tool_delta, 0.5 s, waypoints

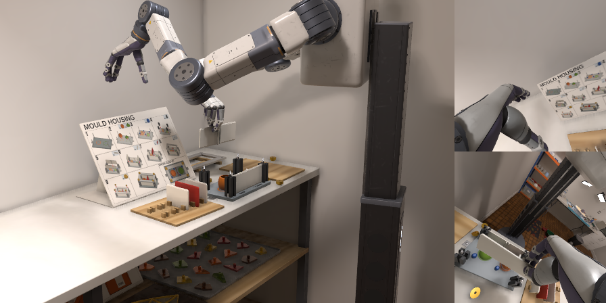R -46 438 2058, -1 100 0, 77 1 -64, 0, tips 14 39 124, 23 53 125, 5 54 125, -10 43 56, -22 42 51. L -307 239 1855, 0 100 0, 91 0 -40, 96, tips 15 12 123, 21 -106 124, 4 -106 125, -13 -107 122, -28 -104 102. Base. Camera 666, 0 25 97, 100 0 0

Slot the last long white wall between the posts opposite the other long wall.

R522499568499501491500t504522491i498488495m500490495r500500500l500500500 L500500500 B500500500
